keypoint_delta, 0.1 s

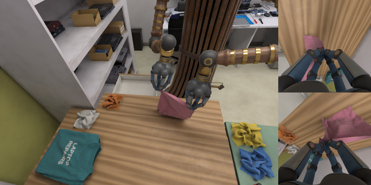R 52 660 617, -21 94 -26, 8 -25 -97, 0, tips 0 -7 178, 13 -1 180, 0 7 177, -12 0 180. L 227 681 471, -16 96 -25, 64 -9 -76, 0, tips 0 9 179, 11 -1 180, 1 -11 179, -9 -1 179. Base. Camera 1699, -8 74 66, 99 11 0

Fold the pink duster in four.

R491484503497498493498497493t500514491i475501484m500481487r525500483 L495482509492495493500496488t500483490i475501483m499523485r523502485 B500500500
